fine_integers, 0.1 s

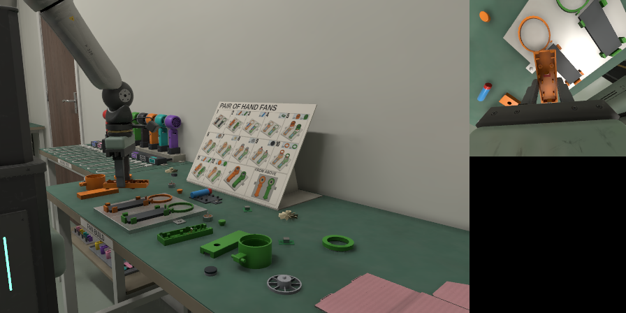R 85 -316 70, 0 0 -100, -77 64 0, 37. Base. Camera -834 82 304, 75 -64 -18, -65 -76 -1
8513,-31552,7041,-13338,28438,-34,3677,0,0,0

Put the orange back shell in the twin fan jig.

6845,-31003,7129,-18531,25374,36,2678,-16,0,0
